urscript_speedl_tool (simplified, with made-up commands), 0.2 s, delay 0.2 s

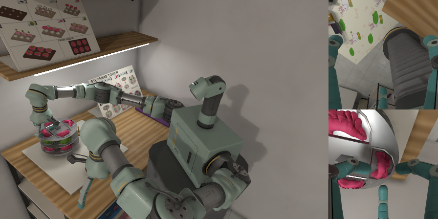R -514 731 800, -13 99 10, -82 -5 -57, 45, tips 0 -31 133, 26 15 132, -27 15 133. L -130 616 432, 0 100 0, -44 0 90, 142, tips 0 82 147, 71 -41 147, -71 -41 147. Base. Camera 1721, 7 55 83, 99 -13 0

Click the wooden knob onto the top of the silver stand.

right: speedl(in_tool([0.212, -0.055, -0.017, 0.01, -0.24, -1.34]), a=5)
right: rq_move(173)
right: set_thumb([0.000, 0.000, 0.000])
right: set_index([0.000, 0.000, 0.000])
right: set_middle([0.000, 0.000, 0.000])
left: speedl(in_tool([0.000, 0.000, 0.000, 0.00, 0.00, 0.00]), a=5)
left: rq_move(0)
left: set_thumb([0.000, 0.000, 0.000])
left: set_index([0.000, 0.000, 0.000])
left: set_middle([0.000, 0.000, 0.000])
set_base([0.000, 0.000, 0.00])
